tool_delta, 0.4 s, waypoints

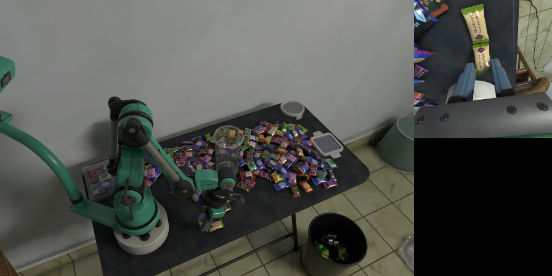R -18 750 412, -33 94 -11, 32 0 -95, 22. Camera 795, -1 72 69, 100 1 0

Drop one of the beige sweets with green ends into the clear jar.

R488489460500504483478
